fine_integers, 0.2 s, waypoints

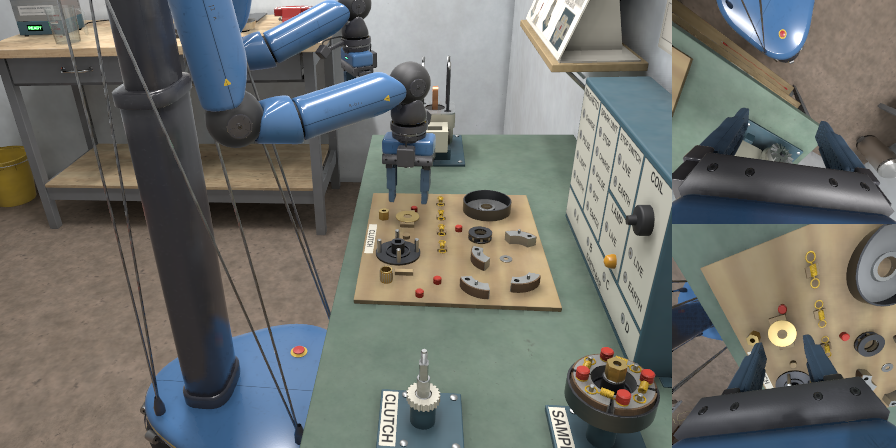R 396 -52 68, 0 -1 -100, 99 -10 0, 53. L 259 284 154, 0 0 -100, -44 90 0, 94. Base. Camera 438 -1113 593, -15 86 -48, 99 15 -5
39552,-5201,6844,23309,20997,-55,5284,25867,28429,15402,-7123,30590,48,9400,0,0,0

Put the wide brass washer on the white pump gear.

39558,-4702,5928,23384,20993,12,5284,25872,28406,15395,-6947,30614,-35,9400,-13,-28,2
